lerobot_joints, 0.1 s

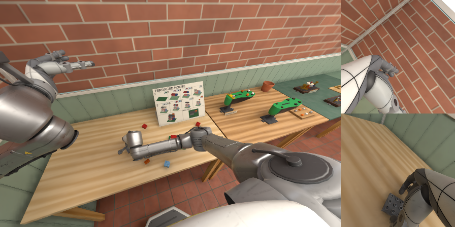R joints 46 17 -76 88 14 -63 72, 599 88 19, -2 6 -100, 94 33 0, 35, tips 14 16 126, 16 86 127, 7 47 80, -11 44 71. L joints 52 48 -41 144 -4 -89 157, 590 116 599, 70 -71 2, -71 -70 -1, 104, tips 9 10 133, 25 -112 135, 6 -113 135, -11 -113 131. Torso joints 820. Camera 133 -28 723, 67 -26 -69, -36 -93 0
{"right_j1.pos": 45.6, "right_j2.pos": 17.1, "right_j3.pos": -76.0, "right_j4.pos": 88.3, "right_j5.pos": 14.0, "right_j6.pos": -62.8, "right_j7.pos": 71.6, "right_grip.pos": 33, "right_thumb_x.pos": 13.6, "right_thumb_y.pos": 15.8, "right_thumb_z.pos": 125.9, "right_index_x.pos": 16.2, "right_index_y.pos": 86.4, "right_index_z.pos": 127.5, "right_middle_x.pos": 6.9, "right_middle_y.pos": 46.7, "right_middle_z.pos": 79.7, "right_ring_x.pos": -10.8, "right_ring_y.pos": 43.7, "right_ring_z.pos": 71.3, "left_j1.pos": 52.3, "left_j2.pos": 47.9, "left_j3.pos": -41.4, "left_j4.pos": 143.8, "left_j5.pos": -3.8, "left_j6.pos": -88.5, "left_j7.pos": 156.5, "left_grip.pos": 100, "left_thumb_x.pos": 8.8, "left_thumb_y.pos": 9.9, "left_thumb_z.pos": 133.1, "left_index_x.pos": 24.9, "left_index_y.pos": -112.5, "left_index_z.pos": 134.8, "left_middle_x.pos": 6.5, "left_middle_y.pos": -112.5, "left_middle_z.pos": 135.3, "left_ring_x.pos": -11.4, "left_ring_y.pos": -113.2, "left_ring_z.pos": 131.3, "t1.pos": 820.3}

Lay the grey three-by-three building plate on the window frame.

{"right_j1.pos": 45.1, "right_j2.pos": 16.7, "right_j3.pos": -76.3, "right_j4.pos": 87.1, "right_j5.pos": 13.3, "right_j6.pos": -61.8, "right_j7.pos": 71.6, "right_grip.pos": 33, "right_thumb_x.pos": 13.6, "right_thumb_y.pos": 16.1, "right_thumb_z.pos": 126.6, "right_index_x.pos": 16.5, "right_index_y.pos": 85.7, "right_index_z.pos": 127.4, "right_middle_x.pos": 6.9, "right_middle_y.pos": 46.7, "right_middle_z.pos": 79.4, "right_ring_x.pos": -10.8, "right_ring_y.pos": 43.8, "right_ring_z.pos": 70.8, "left_j1.pos": 52.3, "left_j2.pos": 47.9, "left_j3.pos": -41.4, "left_j4.pos": 143.8, "left_j5.pos": -3.8, "left_j6.pos": -88.5, "left_j7.pos": 156.5, "left_grip.pos": 100, "left_thumb_x.pos": 8.8, "left_thumb_y.pos": 9.9, "left_thumb_z.pos": 133.1, "left_index_x.pos": 24.9, "left_index_y.pos": -112.5, "left_index_z.pos": 134.8, "left_middle_x.pos": 6.5, "left_middle_y.pos": -112.5, "left_middle_z.pos": 135.3, "left_ring_x.pos": -11.4, "left_ring_y.pos": -113.2, "left_ring_z.pos": 131.3, "t1.pos": 820.3}
